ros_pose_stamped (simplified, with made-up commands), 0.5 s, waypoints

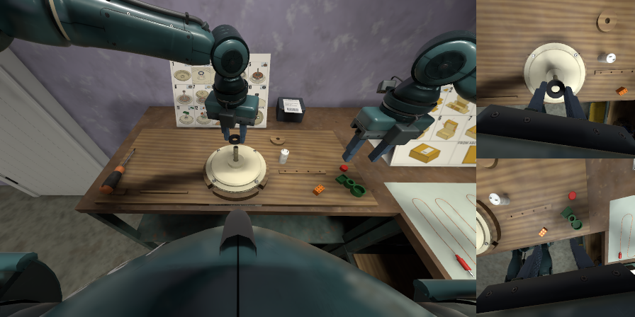R 371 -300 178, 0 0 -100, -1 -100 0, 55. L 444 9 178, 14 -4 -99, -27 -96 0, 34. Base. Head 0 48. Camera 108 0 462, 67 0 -74, 0 -100 0
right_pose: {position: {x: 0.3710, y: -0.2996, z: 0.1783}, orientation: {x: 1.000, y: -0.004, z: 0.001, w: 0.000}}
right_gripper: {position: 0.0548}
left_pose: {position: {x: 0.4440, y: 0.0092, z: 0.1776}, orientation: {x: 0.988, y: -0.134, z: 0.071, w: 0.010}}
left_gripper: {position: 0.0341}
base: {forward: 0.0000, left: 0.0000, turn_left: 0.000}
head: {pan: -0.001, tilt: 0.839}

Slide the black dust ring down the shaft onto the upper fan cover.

right_pose: {position: {x: 0.3709, y: -0.2998, z: 0.1783}, orientation: {x: 1.000, y: -0.004, z: 0.001, w: 0.000}}
left_pose: {position: {x: 0.4444, y: 0.0062, z: 0.1461}, orientation: {x: 0.988, y: -0.133, z: 0.071, w: 0.010}}
left_gripper: {position: 0.0233}
head: {pan: -0.002, tilt: 0.837}
